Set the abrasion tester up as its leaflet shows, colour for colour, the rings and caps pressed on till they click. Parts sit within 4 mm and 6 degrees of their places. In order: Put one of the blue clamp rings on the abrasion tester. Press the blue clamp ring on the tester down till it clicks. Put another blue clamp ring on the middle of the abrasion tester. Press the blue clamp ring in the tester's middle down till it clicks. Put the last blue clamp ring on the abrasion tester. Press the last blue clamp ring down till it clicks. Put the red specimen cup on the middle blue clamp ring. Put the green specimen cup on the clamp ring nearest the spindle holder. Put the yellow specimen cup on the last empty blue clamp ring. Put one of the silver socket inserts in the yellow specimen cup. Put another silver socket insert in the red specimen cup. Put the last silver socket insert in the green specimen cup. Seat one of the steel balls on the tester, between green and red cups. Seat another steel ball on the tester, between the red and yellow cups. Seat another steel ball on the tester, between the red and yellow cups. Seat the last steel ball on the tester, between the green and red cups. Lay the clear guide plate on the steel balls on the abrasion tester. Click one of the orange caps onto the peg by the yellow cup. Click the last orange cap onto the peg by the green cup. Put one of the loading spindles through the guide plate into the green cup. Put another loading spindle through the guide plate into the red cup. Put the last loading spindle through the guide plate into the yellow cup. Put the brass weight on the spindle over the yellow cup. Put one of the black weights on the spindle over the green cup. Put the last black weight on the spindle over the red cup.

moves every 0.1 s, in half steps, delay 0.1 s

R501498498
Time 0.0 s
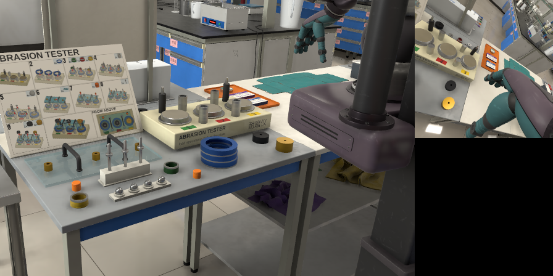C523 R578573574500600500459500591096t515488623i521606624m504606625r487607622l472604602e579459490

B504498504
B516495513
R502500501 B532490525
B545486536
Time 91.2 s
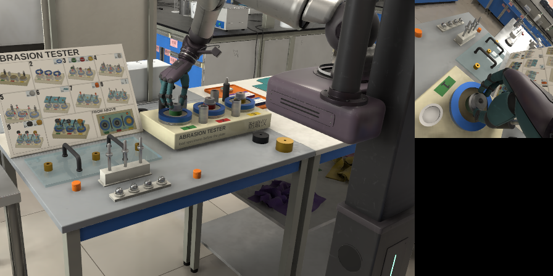C523 R482621596501600499428500431035t515521625i524571625m506571625r490541557l478541552e508521546

R482460405500462500500l501500503
R477474381500454500500r500500504l500500503
R474488367500450500500r500500502l500500502
R472492362500450500500r500500502
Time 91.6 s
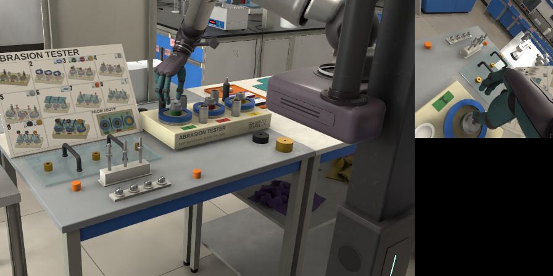C523 R479614582501600500443500418040t515519624i524574625m506574625r490540564l478540557e505514534

R474496358498450499500
R474496358497450501500l501500501
R474496358497450501500e487488405
R474496358499448502500l500499501
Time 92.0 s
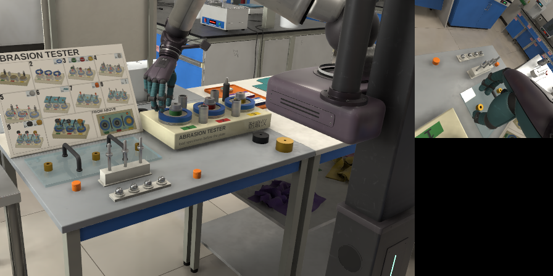C523 R474614563501600500464500407040t515519625i524574625m506574625r490540566l478540559e503511523

R472496357500448500500l500499501
R474496358500450500500
R474498358500450500500
R474500358500450500500
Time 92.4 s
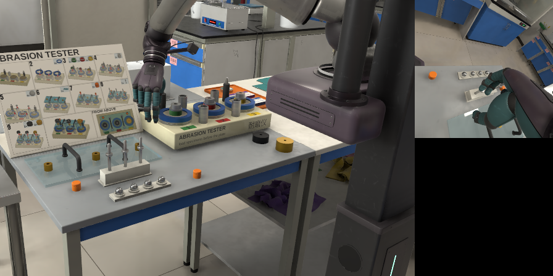C523 R469613539501600500494500400040t515519625i524574625m506574625r490540566l478539560e502509505

R473508360500450500500
R474520363500450500500
R476542370500450500500
R479562382499450502500
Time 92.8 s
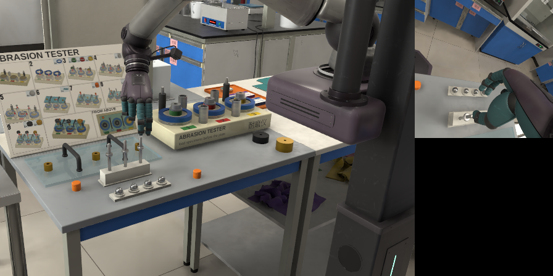C523 R465614520501600500517500402040t515519625i524574625m506574625r490540566l479539560e502509495

R484580406499454502500
R490588432499458502500
R496584459499464502500
R499574478500472500500
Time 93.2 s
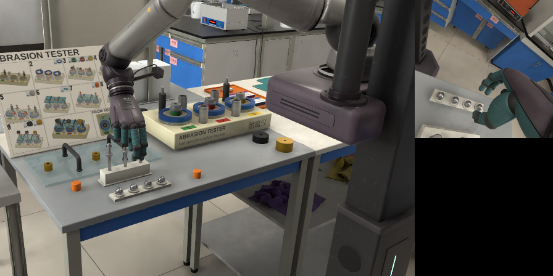C523 R461627503500600500544500410040t515519625i524574625m506574625r490540566l479539560e500521487

R502550490500482500500
hold
R503508499499496502500
hold
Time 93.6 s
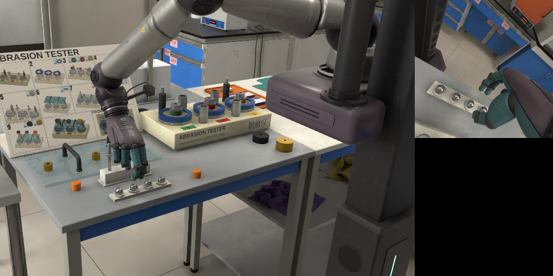C523 R461635501501600500553500415040t515519625i524574625m506574625r490540566l479539560e499526487

hold
hold
R503516499t500505500i499495500m500495500
R503532499
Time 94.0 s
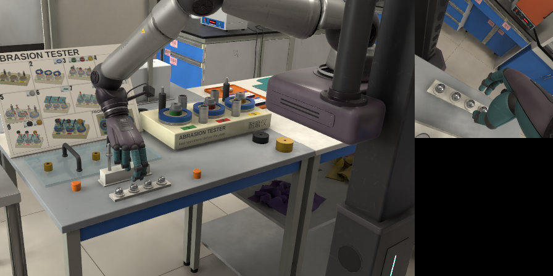C523 R461635501500600500553500415040t515519625i524574625m506574625r490540566l479539560e499526487

R503546499t500505500i500495500m500495500
R500548500t500505500i500495500m500495500
R500540500t500504500i500495500m500495500
R503530499t500505500i500495500m500495500
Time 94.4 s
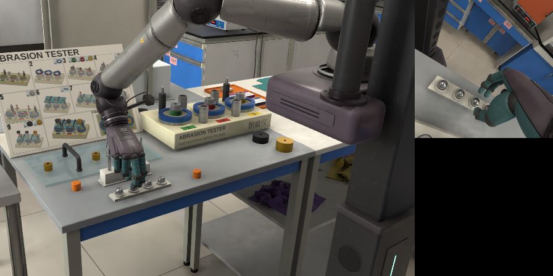C523 R461642501500600500553500415027t515526625i524567625m506567625r490540566l479539560e498531488

Rt500505500i500495500m500495500
Rt500505500i500495500m500495500
Rt500505500i500495500m500495500
Rt500502500m500495500
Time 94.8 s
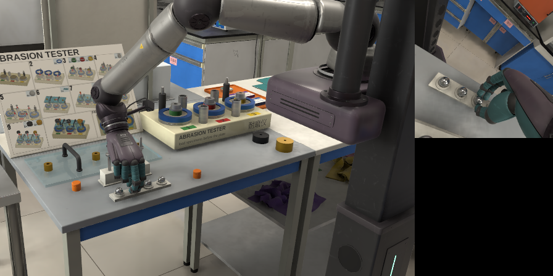C523 R461645501500600500553500415015t515531625i524562626m506561625r490540566l479539560e497533488

Rt500500499i500500499m500495500
R502500501t500505499i499497499m500499499
Rt501511497i499494498m500497498r500500498l500500498
Rt501512497i499493498m500496497r500500497l501500497
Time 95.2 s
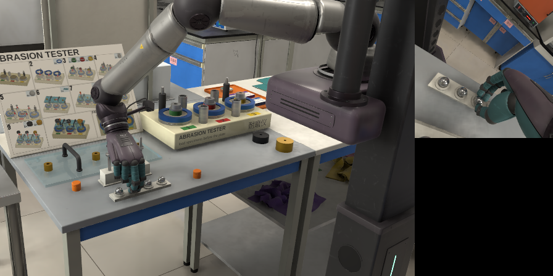C523 R461645501500600500553500415012t515533624i524561626m506559625r490540565l478539559e497534488

R504496502t501510497i499492498
R504482502500504500500m500494497r500500497l501501497
R505462504500508500500t503510497i498490497r500500497
R507434509500520500500t503511497m500497499l501501498
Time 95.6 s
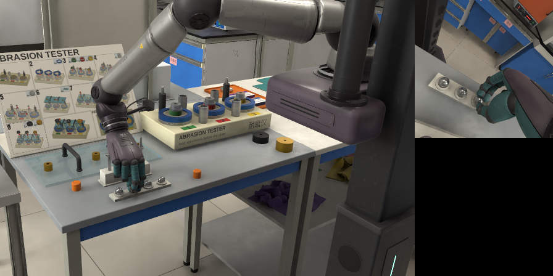C523 R461643501500600500552500415009t514534624i524561626m506555623r490540561l479540556e497532488

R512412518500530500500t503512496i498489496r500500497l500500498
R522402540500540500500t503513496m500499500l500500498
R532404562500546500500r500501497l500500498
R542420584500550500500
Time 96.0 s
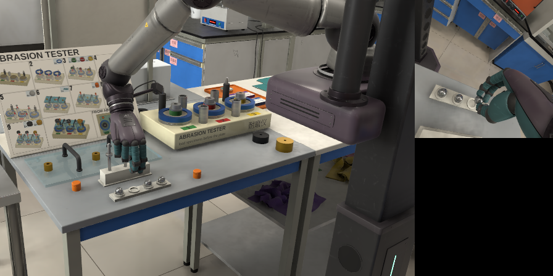C523 R463630506500600500536500407009t514534624i525561626m506555624r490540559l479540553e500519489

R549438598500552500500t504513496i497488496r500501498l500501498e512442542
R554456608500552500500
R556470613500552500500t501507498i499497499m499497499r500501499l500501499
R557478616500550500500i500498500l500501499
